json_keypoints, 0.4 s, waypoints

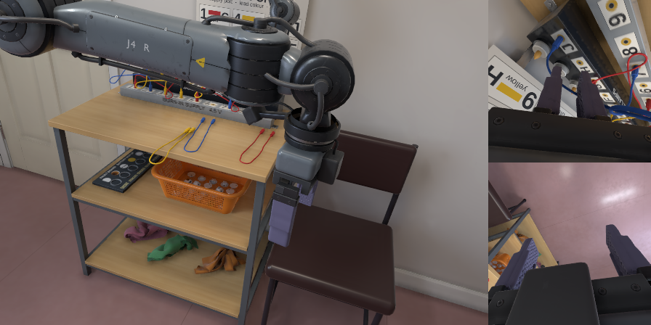R 524 -105 233, 0 0 -100, 0 -100 0, 94. L 161 634 159, -23 53 -81, -62 -73 -30, 24. Base. Camera 617 -514 564, -34 78 -52, 89 45 9
{"right": {"points": [523.8, -105.0, 352.8, 523.7, -48.0, 232.8, 523.7, -162.0, 232.9]}, "left": {"points": [188.4, 570.5, 256.6, 147.2, 618.4, 152.3, 174.0, 650.1, 165.3]}, "base": [0.0, 0.0, 0.000]}

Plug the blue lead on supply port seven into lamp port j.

{"right": {"points": [523.8, -105.0, 352.9, 523.9, -48.2, 232.8, 523.9, -162.2, 233.0]}, "left": {"points": [132.0, 518.6, 277.8, 121.9, 566.5, 166.2, 126.7, 602.8, 189.8]}, "base": [-0.6, 0.0, 0.000]}
